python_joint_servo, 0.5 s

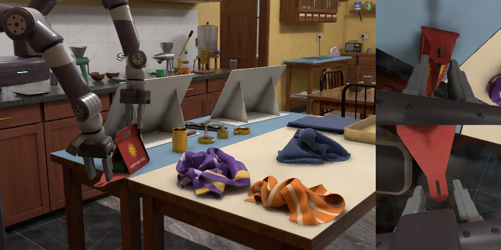R joints -28 76 14 61 30 29 -104, 465 86 833, -7 23 -97, 96 27 0, 46. L joints 27 33 44 85 24 21 -123, 396 325 935, 4 -14 -99, 96 28 0, 31. Torso joints 847. Base. Camera 1382 -800 1256, -55 81 -21, 83 56 -1
right.servo_j([-0.489, 1.334, 0.238, 1.072, 0.516, 0.498, -1.815])
right.gripper.move(0.046)
left.servo_j([0.471, 0.575, 0.773, 1.485, 0.412, 0.359, -2.148])
left.gripper.move(0.031)
torso.move(0.847)
base.move(0.000, 0.000, 0.000)

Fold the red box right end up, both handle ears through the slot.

right.servo_j([-0.486, 1.384, 0.237, 1.032, 0.522, 0.492, -1.826])
left.servo_j([0.470, 0.574, 0.773, 1.486, 0.411, 0.359, -2.147])
left.gripper.move(0.030)
